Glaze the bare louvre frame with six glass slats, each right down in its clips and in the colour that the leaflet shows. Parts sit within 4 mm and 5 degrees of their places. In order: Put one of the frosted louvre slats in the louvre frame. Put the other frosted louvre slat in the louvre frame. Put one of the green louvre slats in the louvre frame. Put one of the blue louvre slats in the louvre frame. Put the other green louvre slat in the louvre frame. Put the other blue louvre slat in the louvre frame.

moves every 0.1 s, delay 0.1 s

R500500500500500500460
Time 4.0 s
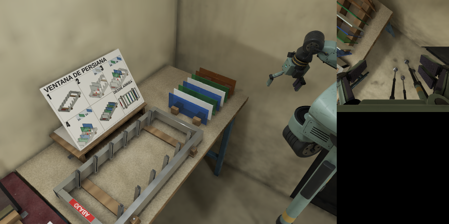C542 R631661482489597520599511500120e711637430

R491501502501498500460
R478502504503494501460
R464504507506490502460
R454506509508487502460
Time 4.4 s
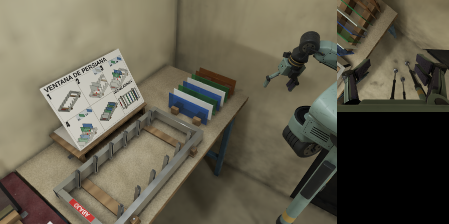C542 R625661483487597522599512506103e710636434

R448506509508485502460
R447506509508485502460
R447506510509485503460e476500543
R447506510509485503460e473507548
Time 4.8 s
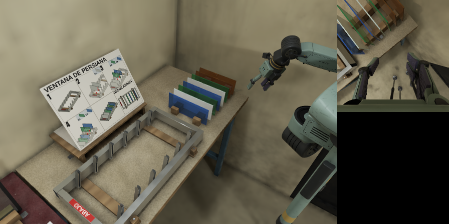C542 R603664487479593530595512529066e702631448

R447506510509485503468e471504542
R446505510509485503500e468507542
R447505509509486503500e465510542
R447506509508486503500e466508536
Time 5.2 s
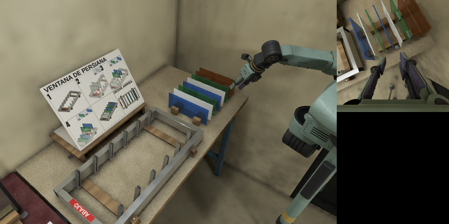C542 R580666491469588535586510550030e689633467

R447506510509485503500
R446505510509485503500
R447505509509485503500
R448506509509485503500
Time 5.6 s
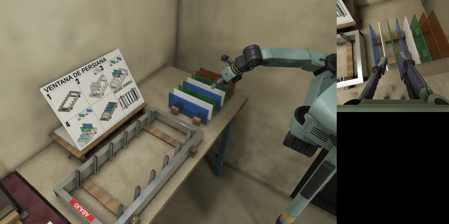C542 R558669496458583538573505568029e673634480

R454505508508487503500
R466503506506490503500
R479502504503494502500
hold
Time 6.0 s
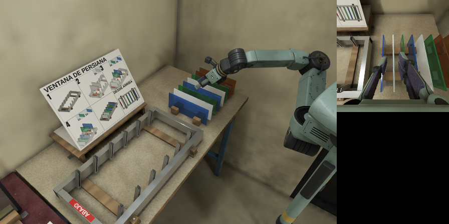C542 R540671498449578538560500580029e661635488

hold
hold
R500502501
R498512504
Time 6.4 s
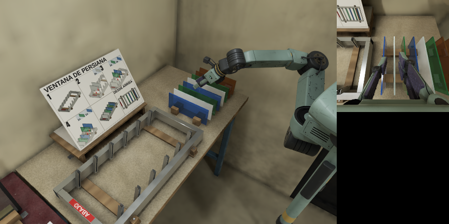C542 R539671499449577537559500581029e659636488

R496524507
R494534509501500500500
R493538510
R492539508
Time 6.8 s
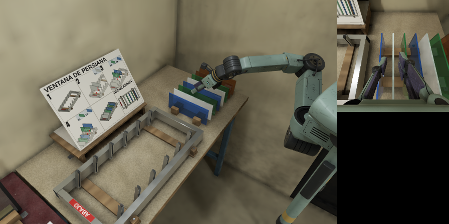C542 R537682502449577538559500581029e658640490

R492537507
R493531505
R495525505500500500470
R497514503
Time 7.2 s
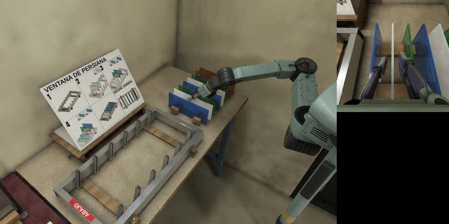C542 R534697505449577538559500581029e655647493

R498506501
hold
R500500500
hold
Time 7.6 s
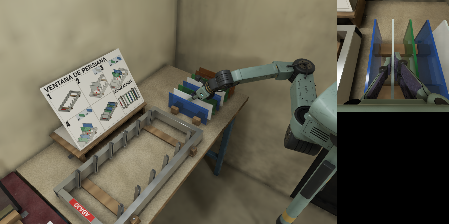C542 R533700505449577538559500581005e654649494

hold
R500488500
R500474500
R500461500
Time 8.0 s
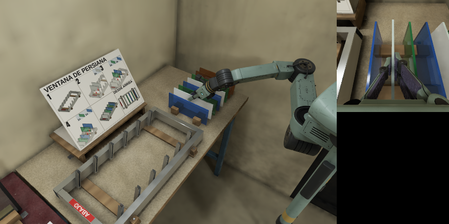C542 R533697505449577538559500581005e654648494

R500453499
R498450496
R493451490500500501500
R483463478499500502500e478493503
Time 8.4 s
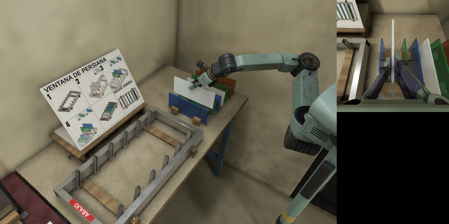C542 R533677504449577538559500581005e654640492

R474477466e467500508
R469492459498500502500e461497506
R468497456498500502500e456504507
R468499455498500502500e454504505
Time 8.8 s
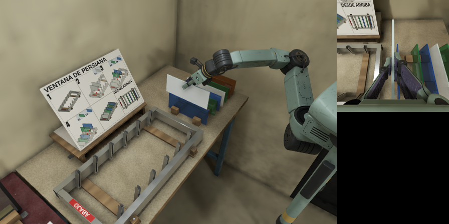C542 R522669490447577536559503580005e642637493

R468500456498500502500
R468500457498499502500e455500498
R468499456497499502500e450507497
R469500457e452503493
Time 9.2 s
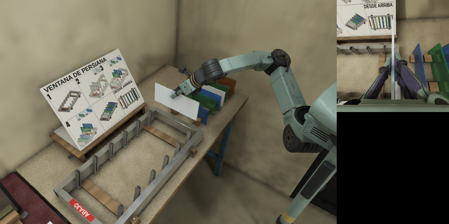C542 R508669471445576534559507581005e621637494

R468500456498500502500
R469499456498500502500
R469498455498499502500e453502483
R468499456498499502500e451511483
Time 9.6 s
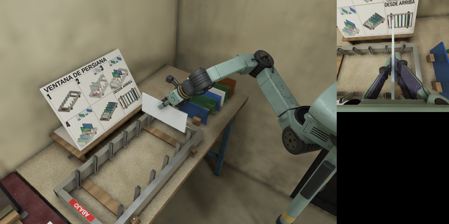C542 R494669452444577532559510580005e601636489

R468500456497500502500e453509479
R469499457498500502500
R469499457498500502500
R469498457498499503500
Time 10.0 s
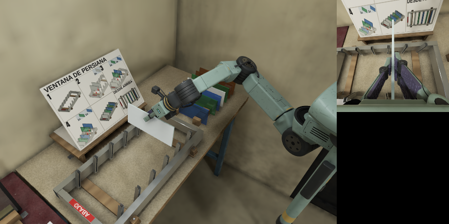C542 R480669434442576529559514580005e581639480

R469499456498499503500
R469499457498500502500
R468499457498500502500
R468498457498499502500
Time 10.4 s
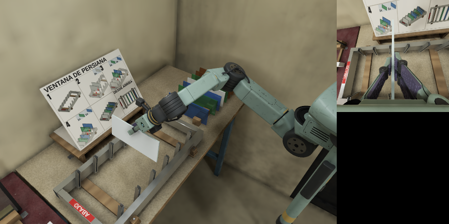C542 R466669415440576527559518579005e565638465

R469498457497499502500
R469499456497500503500
R468499456498500503500
R469501458498499502500
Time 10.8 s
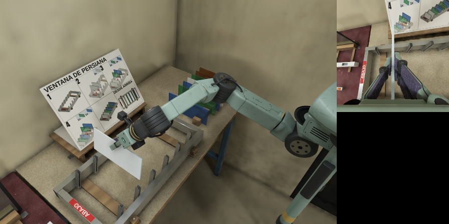C542 R453669396439575524558522578005e553639448

R471503461498499502500
R478511471
R487516483499500502500
R494511494
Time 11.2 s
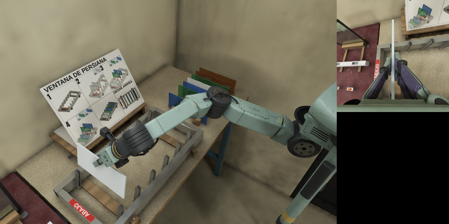C542 R442673381438575522557524578005e545642429

hold
hold
hold
R500506498
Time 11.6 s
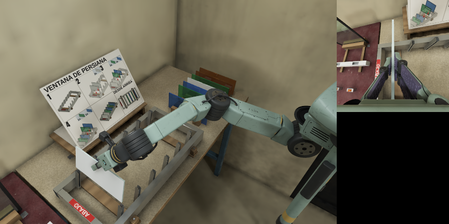C542 R441675380437574522557526578005e544644428

R500513497
R499515496
R498514497
R498518496
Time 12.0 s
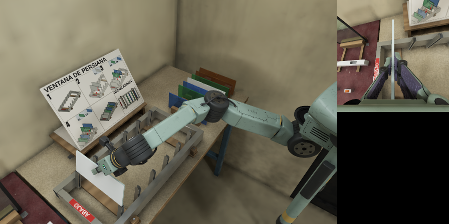C542 R440680379437574522557526578005e544646428

R497523495
R496527494
R496528493
R496524495
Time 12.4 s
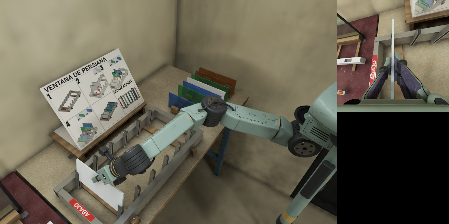C542 R439691377437574522557526578005e542651426

R497518496
R498512497
R499508498
R500504499
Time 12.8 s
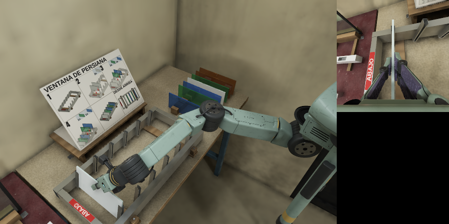C542 R438698375437574522557526578005e541655424

hold
R500502499
hold
R500503500500500500524
R500502500
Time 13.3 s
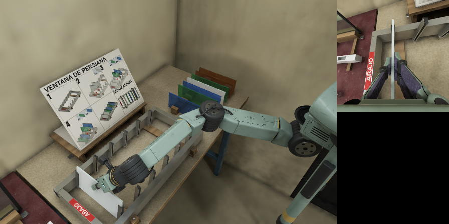C542 R438698375437574522557526578005e541656424

R500501500
hold
hold
hold
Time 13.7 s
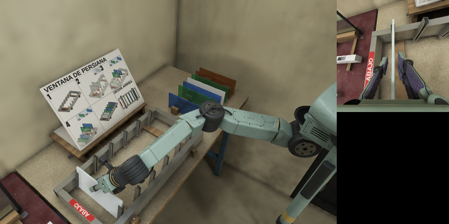C542 R438699375437574522557526578029e541656424

hold
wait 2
R502485503
R505470507
R511458514
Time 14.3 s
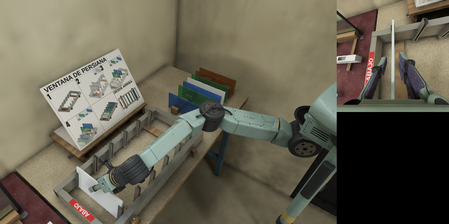C542 R438697375437574522557526578030e541655425

R516458520501500499500
R523471531
R530487540502500498500
R534498545502500498500
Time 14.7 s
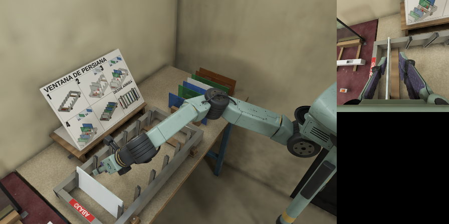C542 R445681384437574522557525578030e546646435

R535500545502500498500
R536502546
R536502546502501498500
R536502546502501497500
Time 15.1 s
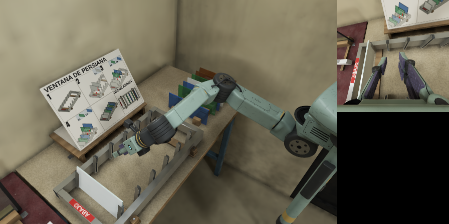C542 R459680403438574524557522579030e556643456

R535501544502500497500
R534501545
R535502546502500498500
R535502545502501498500
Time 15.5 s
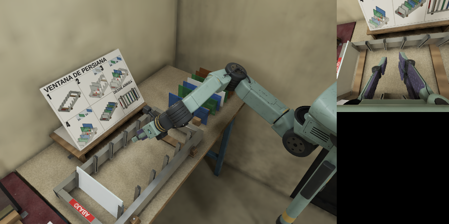C542 R475680422439575526557519580030e571642474

R536502545502501498500
R536501546501500497500
R535501545501500497500
R535501546502500498500
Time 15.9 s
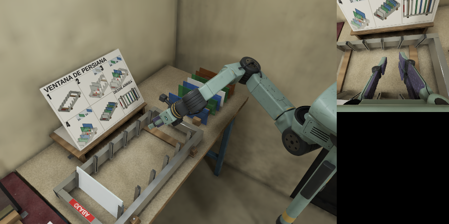C542 R490680441441576528558515580030e590643487

R535501545502500498500
R535502546502501498500
R535501545502501498500
R535501544
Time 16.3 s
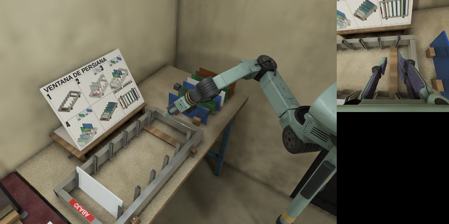C542 R505681460443576530558512580030e612645495

R536501545502500498500
R536501546502500498500e552516504
R535501544502500498500
R534501544
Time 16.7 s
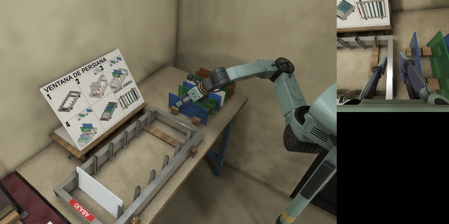C542 R520681479444577532558509581030e634651498

R534501544502501498500
R535500545
R535500544502500498500
R535501545502500498500
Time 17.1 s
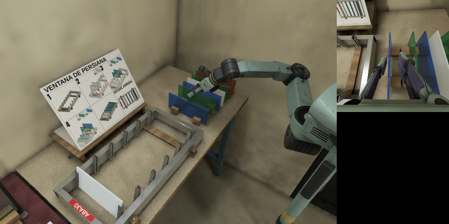C542 R535681498446577534559506581030e654657496

R535501545
R536501545502500499500
R533501541502500498500
R528500536
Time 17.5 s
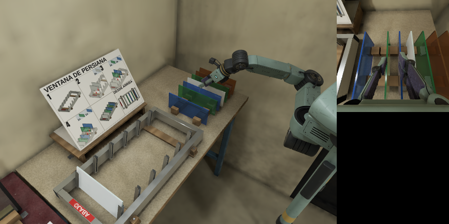C542 R550682517447577536558503581030e668662491

R520500526501501499500
R511500514
hold
hold
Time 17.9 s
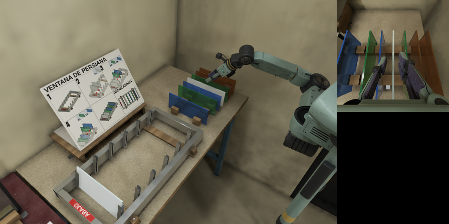C542 R559682529449577537559500581030e674664488

hold
R496511502
R492523505
R489531507
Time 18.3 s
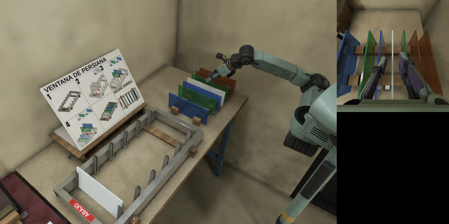C542 R559683529449577537559500581030e674665488

R489532508
R491528506
R493522505500500500470
R496513503
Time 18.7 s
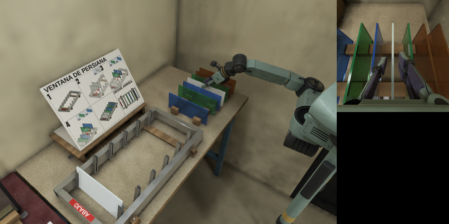C542 R555696532449578537559500581030e671671490

R498505501
R499501500
hold
hold
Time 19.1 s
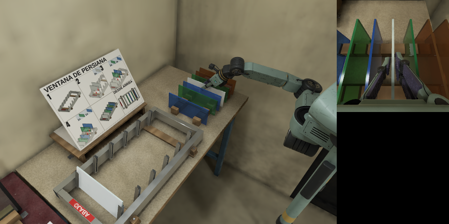C542 R553700533449578537559500581008e670673490

hold
hold
hold
R500488500
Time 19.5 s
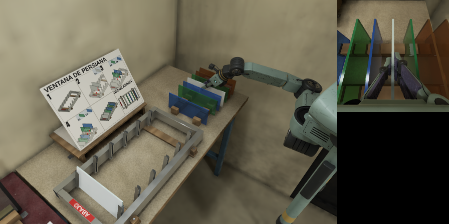C542 R553700533449578537559500581005e670673490

R500475500
R500460500
R500452499
R498448496
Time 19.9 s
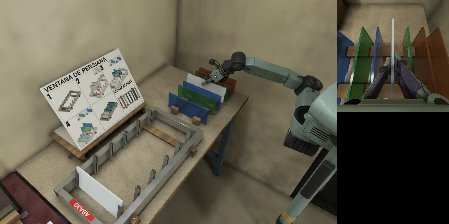C542 R553691533449578537559500581005e669668491

R494451491500500501500
R483463477
R474478465499500501500
R470491459498500502500
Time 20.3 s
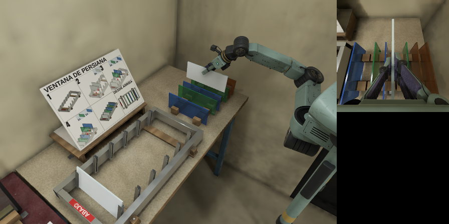C542 R550671528449577537559501581005e665656492

R469496457
R469499457498500502500
R468500455498499502500
R469500457498499501500e468492506
